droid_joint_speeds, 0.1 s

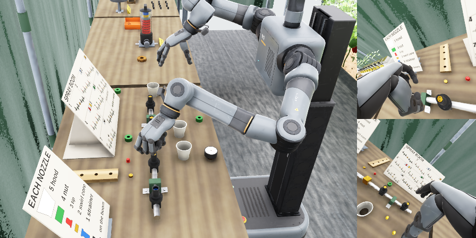R joints 89 51 -56 107 -113 94 -109, 505 3 1120, 0 0 -100, 100 0 0, 96, tips 17 -13 122, 29 106 123, 6 107 125, -18 107 121. L joints 30 65 -22 106 38 -89 66, 613 406 998, -1 0 -100, -80 -60 1, 11, tips 17 -27 107, 26 -66 109, 6 -44 75, -13 -40 66. Torso joints 641. Base. Camera 623 1250 1716, -9 -81 -57, -100 9 2

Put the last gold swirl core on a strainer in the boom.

[0.00, 0.00, 0.00, 0.00, 0.00, 0.00, 0.00, 0.00, 0.000, 0.000, 0.000, 0.000, 0.000, 0.000, 0.000, 0.000, 0.000, 0.000, 0.000, 0.000, 0.59, -0.66, -0.61, -0.89, -0.52, -0.16, 0.57, 0.88, 0.000, 0.000, 0.000, 0.000, 0.000, 0.000, 0.000, 0.000, 0.000, 0.000, 0.000, 0.000, 0.000, 0.000, 0.000, 0.00]
